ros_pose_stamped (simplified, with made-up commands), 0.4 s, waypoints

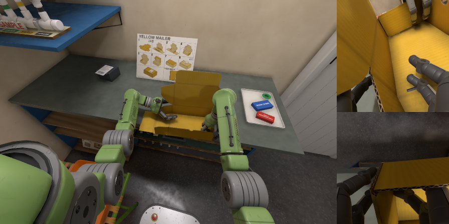R 533 -99 827, 0 0 -100, -3 100 0, 29, tips 18 -32 149, 18 12 143, -18 7 143, -18 -23 149. L 626 105 842, 12 -93 -34, -91 4 -42, 51, tips 18 33 147, 18 -34 147, -18 -33 147, -18 33 147. Base. Head 14 50. Camera 107 20 1461, 62 15 -77, 24 -97 0
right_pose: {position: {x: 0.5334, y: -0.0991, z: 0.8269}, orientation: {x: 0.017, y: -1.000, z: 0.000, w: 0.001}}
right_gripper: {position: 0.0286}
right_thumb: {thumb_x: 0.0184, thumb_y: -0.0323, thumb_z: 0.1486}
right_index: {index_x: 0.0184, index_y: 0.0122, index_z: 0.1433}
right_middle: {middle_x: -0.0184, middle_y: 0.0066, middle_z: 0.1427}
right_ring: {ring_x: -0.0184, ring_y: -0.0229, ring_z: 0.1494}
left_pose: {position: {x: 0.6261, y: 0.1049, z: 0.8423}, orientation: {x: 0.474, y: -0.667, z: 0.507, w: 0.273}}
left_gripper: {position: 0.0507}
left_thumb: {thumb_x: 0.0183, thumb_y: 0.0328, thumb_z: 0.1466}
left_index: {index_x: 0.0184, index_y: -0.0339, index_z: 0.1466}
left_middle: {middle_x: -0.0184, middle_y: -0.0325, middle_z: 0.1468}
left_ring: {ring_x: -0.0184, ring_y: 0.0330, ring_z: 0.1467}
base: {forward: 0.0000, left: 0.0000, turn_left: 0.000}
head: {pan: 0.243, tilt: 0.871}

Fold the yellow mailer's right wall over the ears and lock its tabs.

right_pose: {position: {x: 0.5353, y: -0.0984, z: 0.8273}, orientation: {x: 0.018, y: -1.000, z: -0.001, w: 0.000}}
right_gripper: {position: 0.0000}
right_thumb: {thumb_x: 0.0184, thumb_y: -0.0088, thumb_z: 0.1465}
right_index: {index_x: 0.0184, index_y: -0.0066, index_z: 0.1335}
right_middle: {middle_x: -0.0184, middle_y: -0.0033, middle_z: 0.1377}
right_ring: {ring_x: -0.0184, ring_y: -0.0089, ring_z: 0.1464}
left_pose: {position: {x: 0.6234, y: 0.1023, z: 0.8351}, orientation: {x: 0.470, y: -0.669, z: 0.507, w: 0.273}}
left_gripper: {position: 0.0356}
left_thumb: {thumb_x: 0.0183, thumb_y: 0.0329, thumb_z: 0.1466}
left_index: {index_x: 0.0184, index_y: -0.0259, index_z: 0.1457}
left_middle: {middle_x: -0.0184, middle_y: -0.0322, middle_z: 0.1469}
left_ring: {ring_x: -0.0184, ring_y: 0.0401, ring_z: 0.1469}
base: {forward: 0.0000, left: -0.0001, turn_left: 0.000}
head: {pan: 0.241, tilt: 0.870}
